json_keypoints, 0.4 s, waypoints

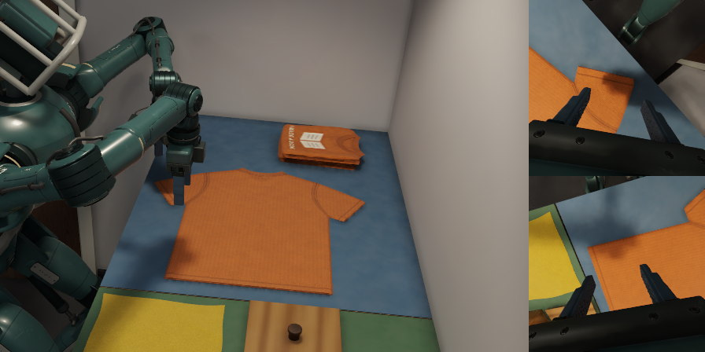R 402 -82 980, 0 0 -100, 0 100 0, 69. L 307 191 889, 0 0 -100, -54 84 0, 78. Base. Camera 601 -1208 1708, -2 86 -51, 99 7 8
{"right": {"points": [401.9, -82.2, 1099.7, 402.2, -126.6, 979.7, 402.2, -37.6, 979.8]}, "left": {"points": [307.6, 191.3, 1009.2, 280.9, 231.9, 889.1, 334.0, 150.0, 889.3]}, "base": [0.0, 0.0, 0.000]}

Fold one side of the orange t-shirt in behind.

{"right": {"points": [393.3, -119.6, 1020.4, 393.6, -149.6, 900.4, 393.0, -89.9, 900.3]}, "left": {"points": [306.4, 189.5, 975.8, 286.0, 220.5, 855.7, 326.7, 157.8, 855.9]}, "base": [-0.2, 0.1, 0.000]}
